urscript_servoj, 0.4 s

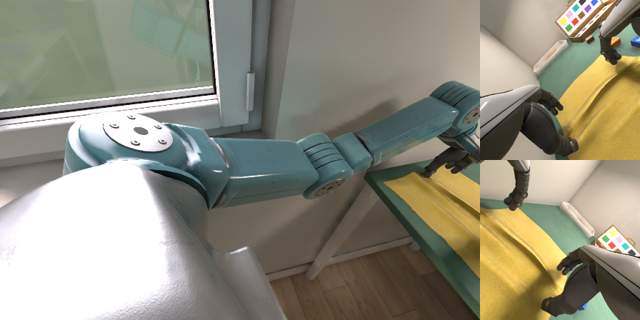R joints 88 -8 -79 34 44 -62 52, 702 4 25, 1 0 -100, 100 -5 1, 60, tips 15 10 124, 21 84 125, 4 85 125. L joints 69 4 -12 53 15 -73 -4, 726 191 47, 2 0 -100, -98 20 -2, 60, tips 15 -9 124, 21 -84 125, 4 -85 125. Torso joints 257. Base. Head 65 46. Camera 122 73 453, 29 63 -72, 91 -41 0
servoj([1.5333, -0.1468, -1.3719, 0.5932, 0.7599, -1.0862, 0.9155]) # right
rq_move(96) # right
set_thumb([0.015, 0.010, 0.124]) # right
set_index([0.021, 0.084, 0.125]) # right
set_middle([0.004, 0.085, 0.125]) # right
servoj([1.2068, 0.0677, -0.2058, 0.9225, 0.2666, -1.2722, -0.0663]) # left
rq_move(95) # left
set_thumb([0.015, -0.009, 0.124]) # left
set_index([0.021, -0.084, 0.125]) # left
set_middle([0.004, -0.085, 0.125]) # left
set_torso([0.257])
set_base([0.000, 0.000, 0.0000])
set_head([1.1430, 0.7998])

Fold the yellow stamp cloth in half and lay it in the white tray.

servoj([1.5317, -0.1316, -1.3709, 0.6112, 0.7577, -1.0914, 0.9205]) # right
rq_move(95) # right
set_thumb([0.015, 0.009, 0.124]) # right
set_index([0.021, 0.085, 0.125]) # right
servoj([1.2181, 0.0578, -0.2096, 0.8999, 0.2640, -1.2613, -0.0663]) # left
rq_move(96) # left
set_thumb([0.015, -0.010, 0.124]) # left
set_index([0.021, -0.084, 0.126]) # left
set_base([0.000, 0.000, 0.0029])
set_head([1.1481, 0.8005])
